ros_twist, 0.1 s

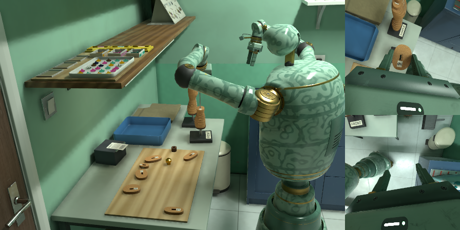R 481 -434 322, 11 23 -97, 70 -71 -9, 70. L 521 18 310, 30 -40 -87, -80 -60 0, 47. Base. Camera -478 1397 843, 61 -70 -38, -77 -64 -5

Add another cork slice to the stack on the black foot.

right_twist: {linear: {x: 0.000, y: 0.000, z: 0.000}, angular: {x: 0.00, y: 0.00, z: 0.00}}
right_gripper: {position: 0.070}
left_twist: {linear: {x: -0.001, y: -0.002, z: -0.057}, angular: {x: 0.00, y: 0.00, z: 0.00}}
left_gripper: {position: 0.042}
cmd_vel: {linear: {x: 0.000, y: 0.000}, angular: {z: 0.00}}
